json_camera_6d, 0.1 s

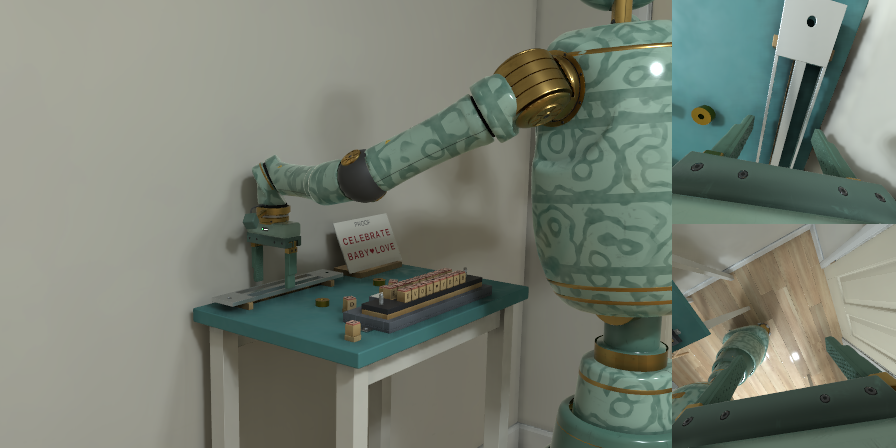R 682 -240 1973, 0 99 17, 78 -10 62, 110. L -127 112 1693, 0 99 17, -76 -11 64, 80. Base. Camera 438, 1 -99 -17
{"right": {"position": [0.682, -0.240, 1.973], "rotation": [-0.627, -0.137, 0.767, 0.779, -0.104, 0.618], "gripper": 0.110}, "left": {"position": [-0.127, 0.112, 1.693], "rotation": [-0.648, 0.128, -0.751, -0.762, -0.114, 0.638], "gripper": 0.080}, "base": [0.000, 0.000, 0.000]}

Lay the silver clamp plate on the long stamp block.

{"right": {"position": [0.682, -0.240, 1.973], "rotation": [-0.627, -0.138, 0.767, 0.779, -0.104, 0.618], "gripper": 0.110}, "left": {"position": [-0.127, 0.121, 1.695], "rotation": [-0.648, 0.128, -0.751, -0.762, -0.117, 0.637], "gripper": 0.080}, "base": [0.000, 0.000, 0.000]}
